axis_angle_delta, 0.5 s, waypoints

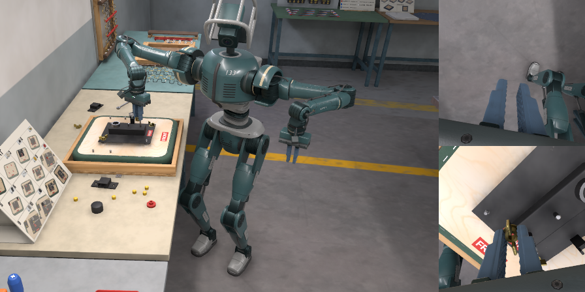R 375 -260 191, 1 -1 -100, 4 -100 1, 15. L 295 453 187, -1 -1 -100, 11 -99 1, 14. Base. Camera 1635 917 1030, -75 -44 -50, -53 85 4

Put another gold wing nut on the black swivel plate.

right position: -0.5 3.3 -6.6; rotation: 0.66 0.64 -0.38 1.1; gripper: 1.0
left position: 0.0 0.0 0.0
base: 0.0 0.0 0.0
